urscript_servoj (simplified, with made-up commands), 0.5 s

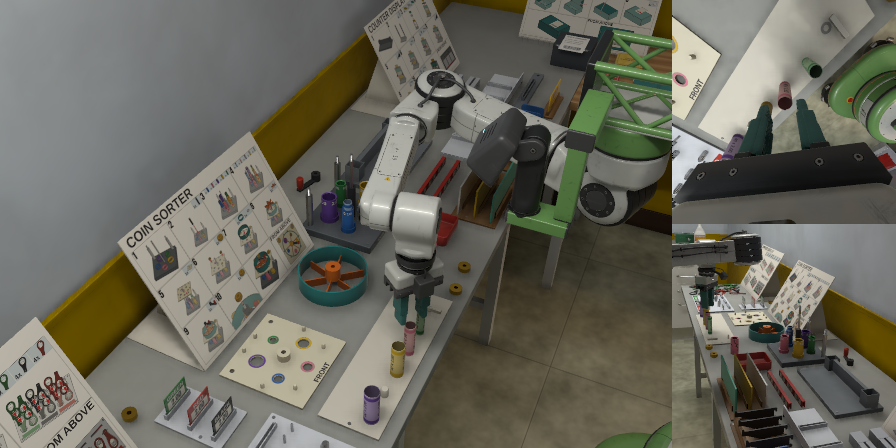R joints 19 97 -95 120 -86 82 139, 604 233 115, 1 0 -100, -62 -79 0, 33. Torso joints 338. Base. Camera 275 1164 1098, 36 -70 -62, -89 -45 -1
servoj([0.3235, 1.6981, -1.6581, 2.0950, -1.5084, 1.4365, 2.4272])
rq_move(166)
set_torso([0.338])
set_base([0.000, 0.000, 0.0000])

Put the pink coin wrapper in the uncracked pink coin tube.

servoj([0.3137, 1.6513, -1.7256, 2.0926, -1.5820, 1.4006, 2.4387])
set_base([0.000, 0.000, 0.0001])
